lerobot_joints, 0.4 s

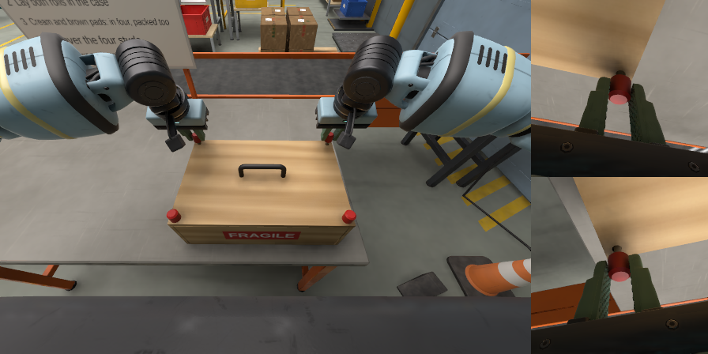R joints 119 38 -87 102 72 -85 66, 581 -169 154, 36 -1 -93, 1 100 -1, 21. L joints 121 41 -90 105 72 -81 65, 581 184 153, 39 -1 -92, 1 100 0, 21. Torso joints 391. Base. Head 0 53. Camera 194 0 486, 60 0 -80, 0 -100 0
{"right_j1.pos": 118.9, "right_j2.pos": 37.6, "right_j3.pos": -86.6, "right_j4.pos": 102.5, "right_j5.pos": 71.8, "right_j6.pos": -85.2, "right_j7.pos": 65.7, "right_grip.pos": 19, "left_j1.pos": 120.8, "left_j2.pos": 40.9, "left_j3.pos": -89.6, "left_j4.pos": 104.6, "left_j5.pos": 72.1, "left_j6.pos": -81.3, "left_j7.pos": 64.6, "left_grip.pos": 19, "t1.pos": 391.0, "forward.pos": 0.0, "left.pos": 0.0, "turn_left.pos": 0.0, "pan.pos": 0.1, "tilt.pos": 53.0}

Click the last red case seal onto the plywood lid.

{"right_j1.pos": 118.6, "right_j2.pos": 37.6, "right_j3.pos": -86.8, "right_j4.pos": 102.7, "right_j5.pos": 71.8, "right_j6.pos": -85.2, "right_j7.pos": 65.9, "right_grip.pos": 0, "left_j1.pos": 120.5, "left_j2.pos": 40.9, "left_j3.pos": -89.7, "left_j4.pos": 104.8, "left_j5.pos": 71.8, "left_j6.pos": -81.1, "left_j7.pos": 64.8, "left_grip.pos": 0, "t1.pos": 390.9, "forward.pos": 0.0, "left.pos": -0.1, "turn_left.pos": 0.0, "pan.pos": 0.0, "tilt.pos": 53.0}
